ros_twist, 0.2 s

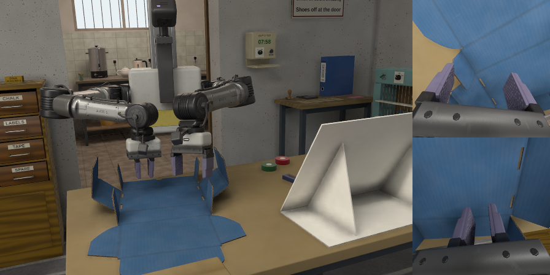R 575 -103 71, 6 -4 -100, 18 -98 5, 25. L 708 26 109, 19 -5 -98, -61 -79 -8, 82. Base. Camera 1623 -72 431, -96 15 -24, 16 99 -3

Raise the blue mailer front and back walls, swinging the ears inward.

right_twist: {linear: {x: -0.208, y: 0.123, z: 0.044}, angular: {x: -0.37, y: -0.36, z: 1.07}}
right_gripper: {position: 0.025}
left_twist: {linear: {x: 0.016, y: 0.073, z: 0.004}, angular: {x: 0.28, y: 0.01, z: -1.28}}
left_gripper: {position: 0.082}
cmd_vel: {linear: {x: 0.000, y: 0.000}, angular: {z: 0.00}}
